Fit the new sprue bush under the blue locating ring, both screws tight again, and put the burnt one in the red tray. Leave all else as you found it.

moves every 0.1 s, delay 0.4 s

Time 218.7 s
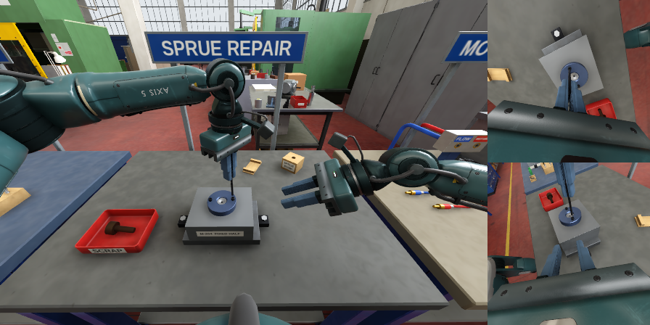C535 R523569315418554519523500597030e630541262 L492565328499600500455500411005e422516303 E500534

L502500497500443500500e502486494
L502500497500442500500
L503500498501442500500
L503500498500443500500
L503500499500443500500
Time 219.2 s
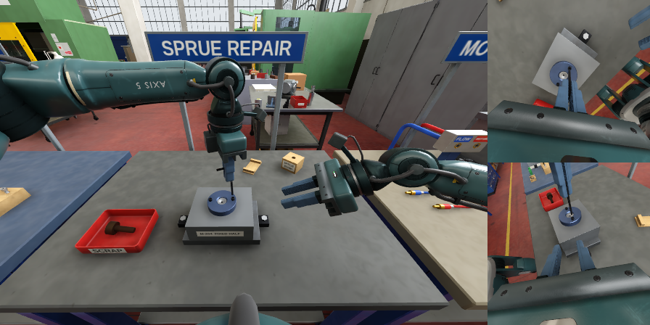C535 R523569315418554519523500597030e630541262 L492565327499600499545500411005e422512301 E500534

L503500500500442500500e506485493
L503500500500442500500
L503499501500443500500
L503500502500443500500
L503500502500443500500
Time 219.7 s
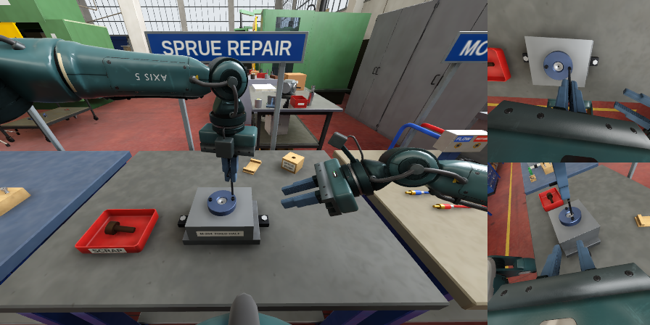C535 R523569315418554519523500597030e630541262 L493565326500600499600500493005e424505298 E500534

L502500502500443500500
L501500503500442500500e510483490
L501500503500446500500
L501499502500464500500
L500500501500485500500
